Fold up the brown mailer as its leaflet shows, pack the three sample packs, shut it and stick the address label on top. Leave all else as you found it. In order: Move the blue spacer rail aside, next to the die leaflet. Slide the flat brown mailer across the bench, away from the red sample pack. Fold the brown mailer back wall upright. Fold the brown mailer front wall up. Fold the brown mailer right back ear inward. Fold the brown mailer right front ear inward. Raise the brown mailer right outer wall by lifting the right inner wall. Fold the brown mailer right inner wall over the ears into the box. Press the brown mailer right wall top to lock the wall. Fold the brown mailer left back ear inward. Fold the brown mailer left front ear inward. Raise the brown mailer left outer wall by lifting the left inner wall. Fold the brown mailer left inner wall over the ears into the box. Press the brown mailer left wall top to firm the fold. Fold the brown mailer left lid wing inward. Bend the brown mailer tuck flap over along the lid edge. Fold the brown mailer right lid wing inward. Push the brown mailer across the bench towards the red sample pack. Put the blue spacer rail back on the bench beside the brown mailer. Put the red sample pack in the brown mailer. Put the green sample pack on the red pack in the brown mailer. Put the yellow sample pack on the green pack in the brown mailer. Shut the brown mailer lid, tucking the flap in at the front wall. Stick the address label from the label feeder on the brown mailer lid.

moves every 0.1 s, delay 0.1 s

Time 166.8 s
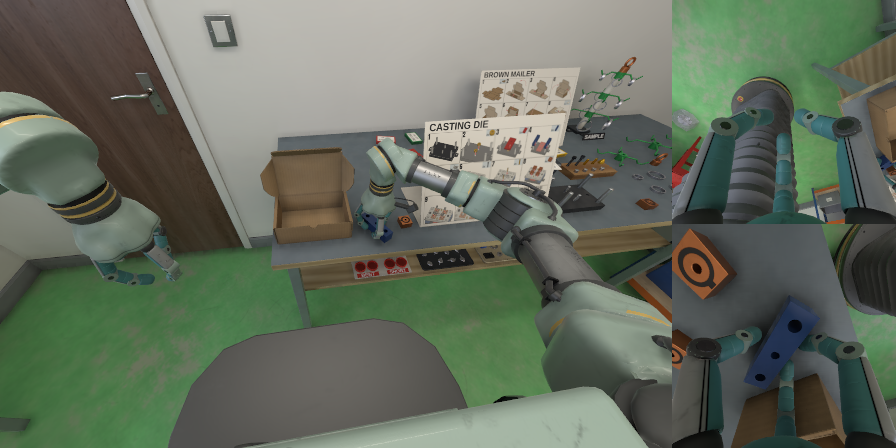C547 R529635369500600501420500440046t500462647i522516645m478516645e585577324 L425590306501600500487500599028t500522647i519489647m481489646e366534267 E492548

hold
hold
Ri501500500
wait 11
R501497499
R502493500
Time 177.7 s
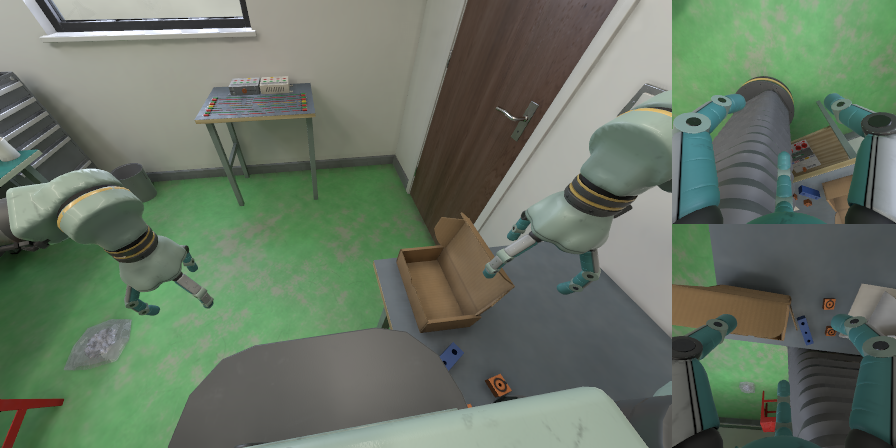C547 R587590307500600500470500405116t500434646i557533646m443532647e641549266 L424611306500600500487500599104t500561647i552470647m448470647e364545270 E492548

R577512460500530499500e503503407 Li502499500m498499500
R577515461500530499500e495502415
R576519461500529500500e490505424
R575522461500529500500e487505434
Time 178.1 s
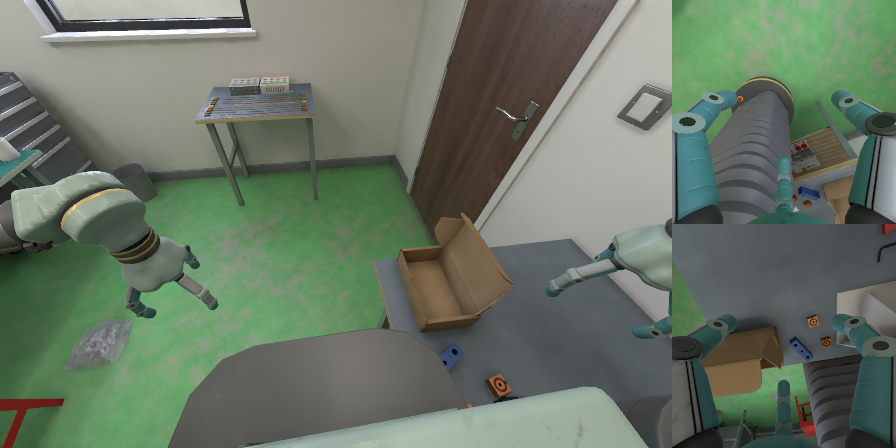C547 R613594295500600500439500421116t500434646i557533646m443532647e644549233 L424612307500600500487500599116t500566647i557467646m443467646e364546270 E492548

R574526462500528499500e486506445
R573528463500528499500e486507456
R572531463500528499500e488510466 Le499502500
R572533463500528499500e490513476
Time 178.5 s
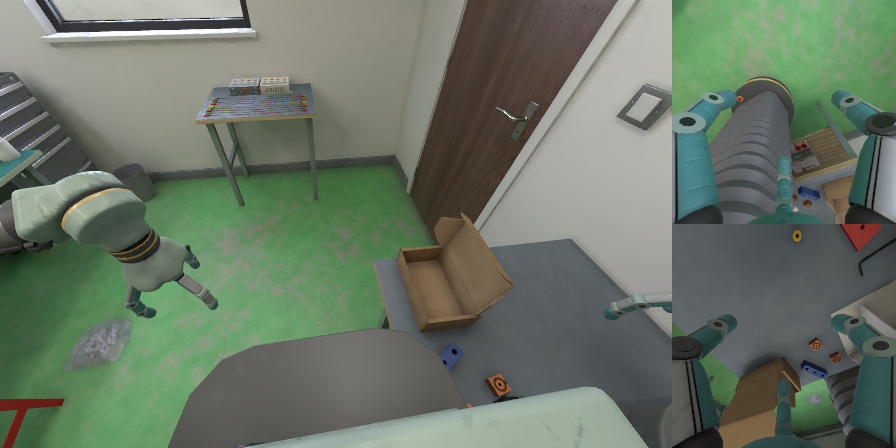C547 R638603282499600500416500445116t500434646i557533646m443532647e639551212 L424612307500600500487500599116t500566647i557467646m443467646e364546270 E492548

R571535463500527499500e492516483
R570539464500527499500
R568540465500527499500
R568541465500527499500
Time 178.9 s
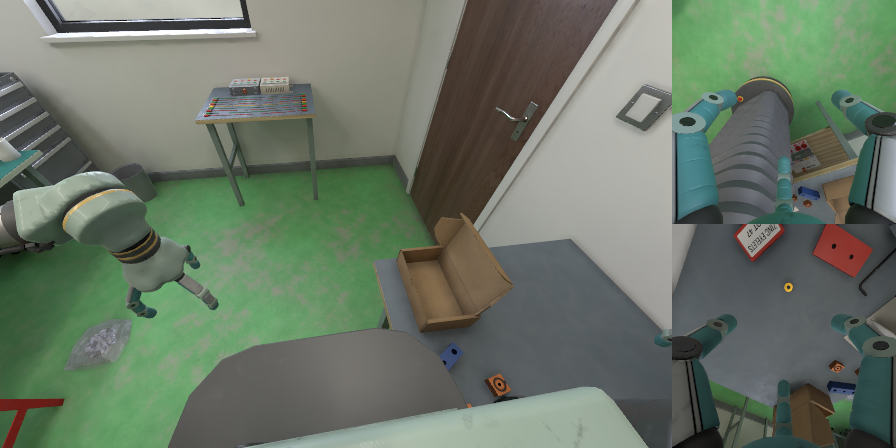C547 R660614272499600500404499471116t500434646i557533646m443532647e636557205 L424612307500600500487500599116t500566647i557467646m443467646e364546270 E492548

R568541466500526499500e504523515
R564539468500524499500
R544528478500517499500
R523514489
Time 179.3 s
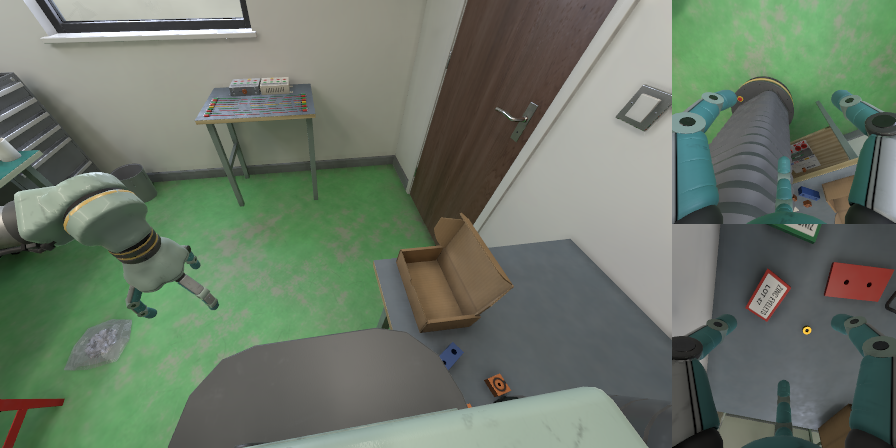C547 R686630258499600500400499505116t500434646i557533646m443532647e637564208 L424612307500600500487500599116t500566647i557467646m443467646e364546271 E492548

R507502498500503499500
hold
hold
R499498500
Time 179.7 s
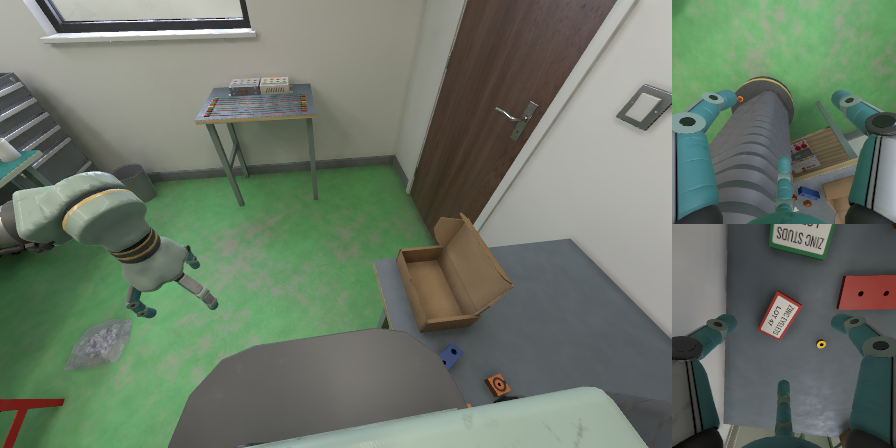C547 R691634255499600500401499513116t500434646i557533646m443532647e637566211 L424612307500600500487500599116t500566647i557467646m443467646e364546270 E492548

hold
hold
R499499501 L500499499
L500499499
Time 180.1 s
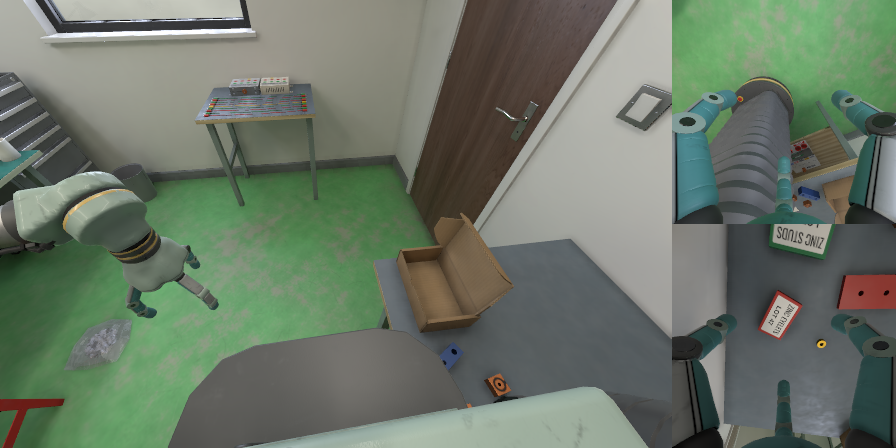C547 R692634256500600500401500513116t500434646i557533646m443532647e638566211 L424612307500600500487500599116t500566647i557467646m443467646e364546270 E492548

hold
hold
hold
R499518499t500506500i495497500m504498499
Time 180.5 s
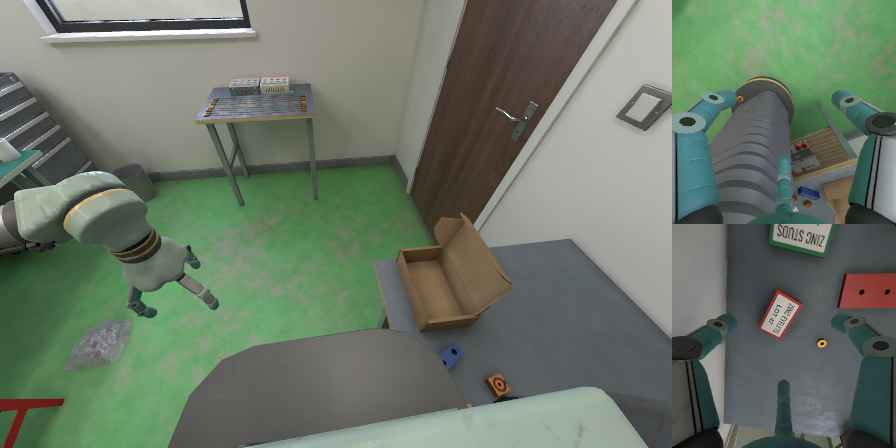C547 R692634256500600500401500513116t500434646i557533646m443532647e638566212 L425612307500600500487500599116t500566647i557467646m443467646e364546271 E492548

R499537499
R499552499i495497500m504498500e498530511
R500553500i495497500m505497500e496533513 Le502496501
R500546500i495497500m505497500e496531513
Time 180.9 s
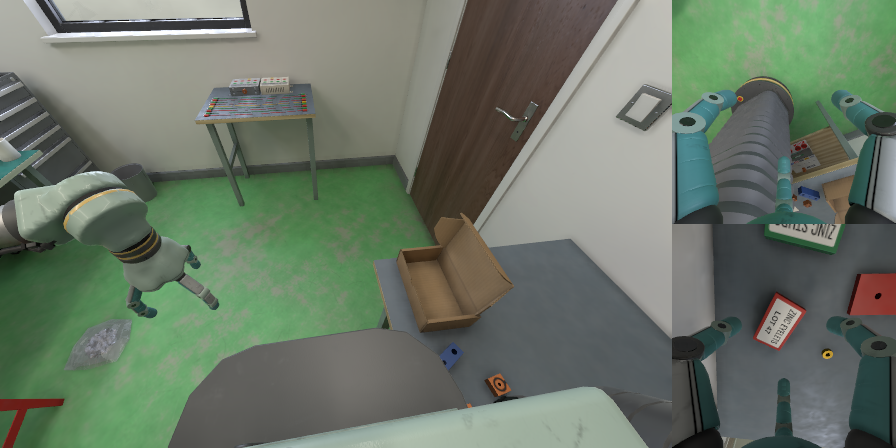C547 R691646256499600500401499513105t500440646i552530646m447530646e637571213 L425612307500600500487500599116t500566647i557467646m443467646e364546271 E492548

R499536499t500502500i495497500m505497500
R499522499t500503500i495497500m505497500 L499499498
Rt500504500i495497500m505497500
Rt500504500i495497500m505497500
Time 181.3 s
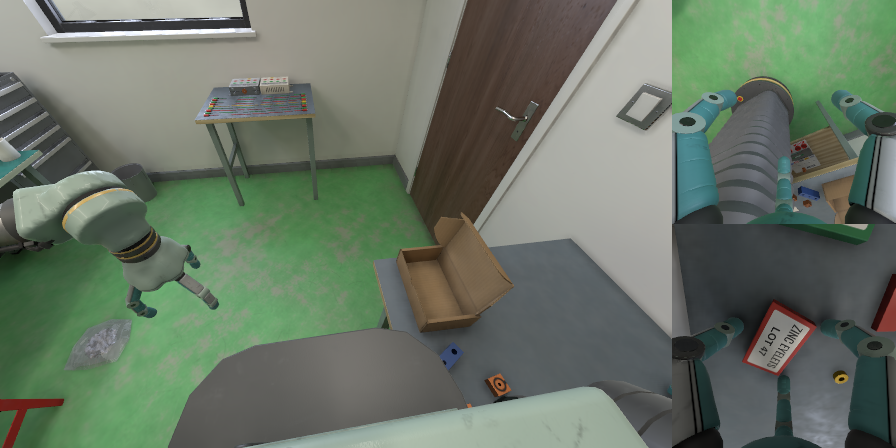C547 R691658256499600500401499513094t500442646i546526646m453527646e636579217 L425612307500600500487500599116t500566647i557467646m443467646e364545271 E492548

Rt500504500i495497500m505498500
Rt500504500i495498500m505498500
Rt500504500i495498500m505498500
Rt500505500i495498500m504497500
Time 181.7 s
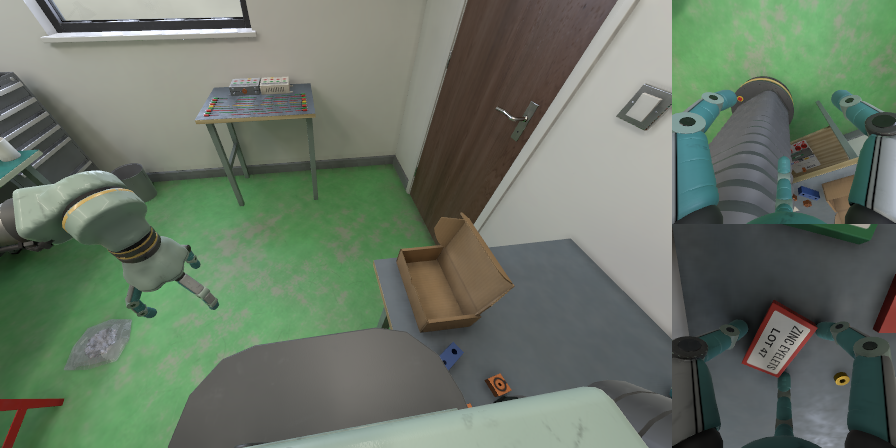C547 R692658256500600500401500513083t500447646i541524646m459524646e636580217 L425612307500600500487500599116t500566647i557467646m443467646e365545271 E492548

Rt500505500i496497500m504497500
Rt500505500i496497500m504497500
Rt500505500i496497500m504498500
Rt500505500i496498500m504498500
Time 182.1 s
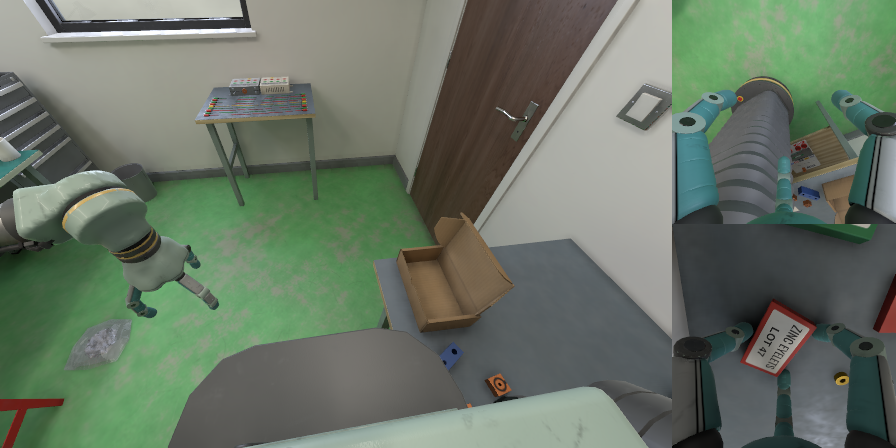C547 R692658256500600500401500513073t500453646i537522646m463521646e636580217 L425612307500600500487500599116t500566647i557467646m443467646e365545271 E492548

Rt500505500i496498500m504498500
Rt500499500i496498500m500499500
Rt500499500i496497500m499500500
R499499499i496497500
Ri496497500
Ri499499500
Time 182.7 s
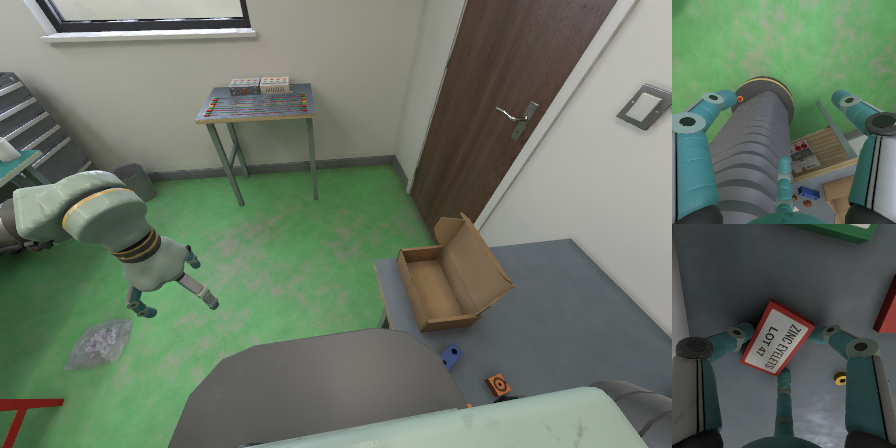C547 R692658256500600500401500513068t500454646i534520647m465521646e636580217 L425612307500600500487500599116t500566647i557467646m443467646e365545271 E492548

Rt500505500i495497499m505497499
Rt500509499i490494498m511493498
Rt500513498i486491496m515491496
Rm511492497
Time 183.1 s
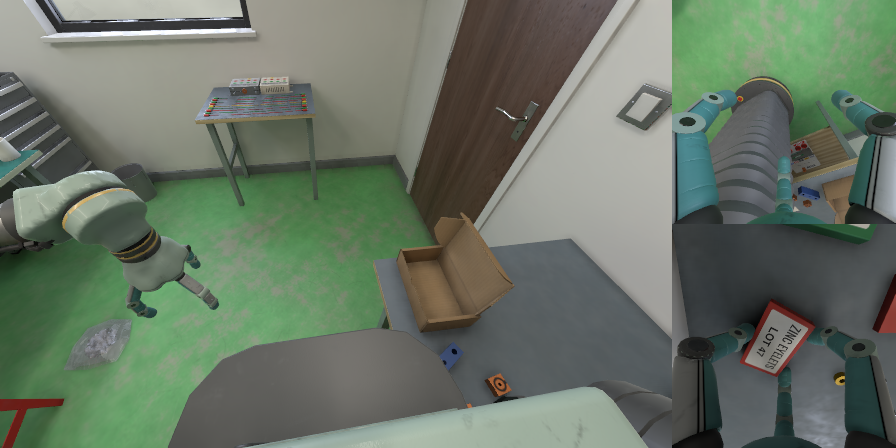C547 R692658256500600500401500513061t500455647i529519646m469519646e636580217 L425612307500600500487500599116t500566647i557467646m443467646e365545271 E492548

Rt500515497i490490496m508492497
Ri494490497m505492498
Rm505491498
Ri495489497m504491498
hold
Ri496488497m504490498
hold
Rm503490498
hold
Ri497488498m502490499
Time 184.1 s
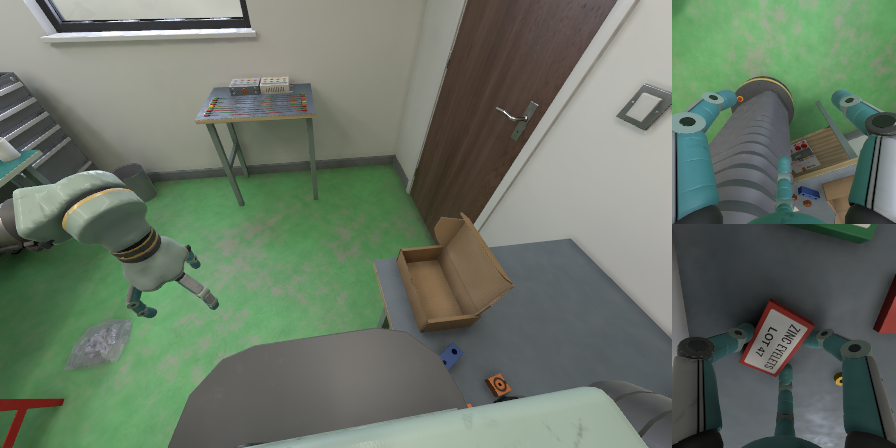C547 R692658256500600500401500513056t500455646i526517645m474518645e636580217 L425612307500600500487500599116t500566647i557467646m443467646e365545271 E492548

hold
hold
R499498498m501489498
hold
hold
